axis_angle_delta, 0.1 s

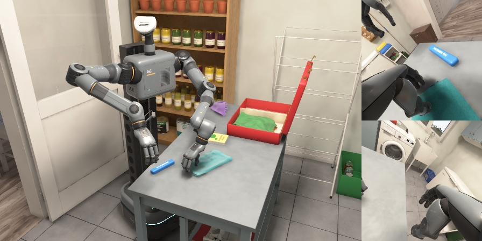R 564 -383 987, -1 -1 -100, 98 -18 0, 56, tips 16 11 124, 27 83 125, 6 83 124, -16 84 121. L 580 -145 834, 0 6 -100, 2 100 6, 44, tips 17 -17 123, 26 -77 125, 6 -77 125, -15 -77 121. Base. Camera 1565 -1035 1748, -69 58 -44, 65 76 -2

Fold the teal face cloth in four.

right position: 0.0 0.0 0.0; gripper: 5.6; thumb: 0.0 0.0 0.0; index: 0.0 -0.1 0.0; middle: 0.0 0.0 0.0; ring: 0.0 0.0 0.0
left position: 0.0 0.0 -0.1; gripper: 4.5; thumb: 0.0 0.0 0.0; index: 0.0 0.0 -0.1; middle: 0.0 -0.1 0.0; ring: 0.0 0.0 0.0
base: 0.0 0.0 0.0
